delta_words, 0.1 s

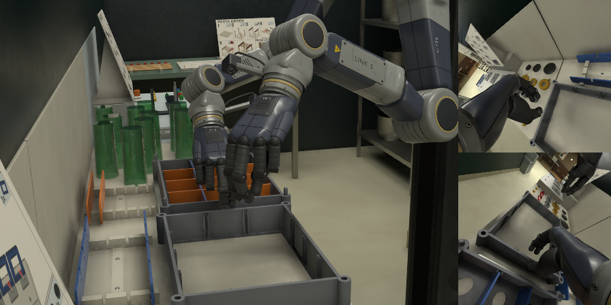R -20 398 1077, 2 100 -9, 18 -9 -98, 18, tips 15 30 124, 24 63 126, 6 63 125, -10 40 66, -21 39 59. L 20 290 821, -4 100 -5, 53 7 85, 18, tips 15 -31 124, 24 -63 125, 6 -63 125, -10 -40 66, -22 -39 60. Base. Camera 475, -1 27 96, 100 3 0

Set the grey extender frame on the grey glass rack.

R right 0 close 1t500500499i500500499m500500500r500500500l500500500 L right 3 down 8 near 9 ccw 9 close 1t500500500i500500500m500500500r500500500l501500499 B500500500
